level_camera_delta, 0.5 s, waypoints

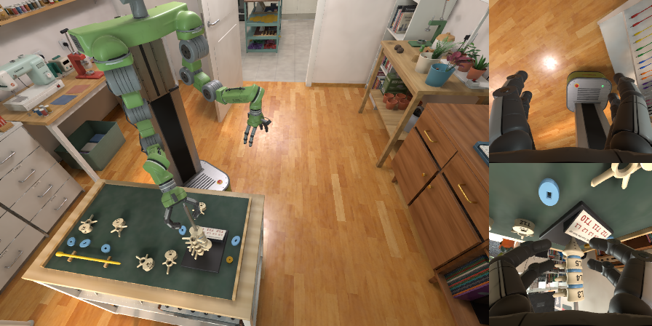R -268 777 428, 38 76 -53, 82 -1 57, 52, tips 18 -34 133, 18 34 133, -18 34 133, -18 -34 133. L 21 783 947, 0 100 0, -63 0 -77, 126, tips 18 74 147, 18 -74 147, -18 -74 147, -18 74 147. Base. Camera 877, -4 72 69, 100 6 0

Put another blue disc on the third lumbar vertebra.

R471563498501468501501t500500500i500500500m500500500r500500500 L500500500 B500500500
